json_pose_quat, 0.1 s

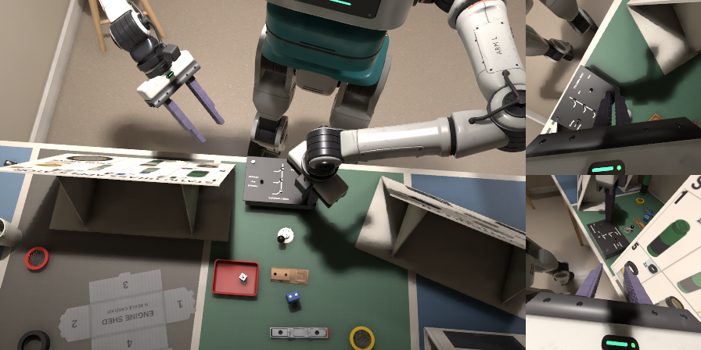R 378 -178 125, 26 65 -72, 93 -38 0, 50. L 441 82 60, 0 0 -100, 55 84 0, 8. Base. Camera 785 84 1023, -35 -12 -93, -31 95 0
{"right": {"position": [0.378, -0.178, 0.125], "rotation": [0.210, -0.769, -0.517, -0.312], "gripper": 0.050}, "left": {"position": [0.441, 0.082, 0.060], "rotation": [0.001, 0.287, 0.958, -0.001], "gripper": 0.008}, "base": [0.000, 0.000, 0.000]}

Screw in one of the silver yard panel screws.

{"left": {"position": [0.442, 0.082, 0.060], "rotation": [0.001, 0.428, 0.904, -0.001], "gripper": 0.023}}
